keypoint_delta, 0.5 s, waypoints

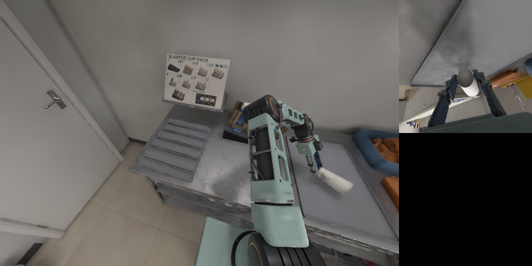R 611 629 331, 48 72 -50, 77 -6 64, 46. Base. Head 17 47. Camera 1570, 0 73 68, 100 0 0

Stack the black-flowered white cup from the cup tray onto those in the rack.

R492375546436562597449550555 B499500500
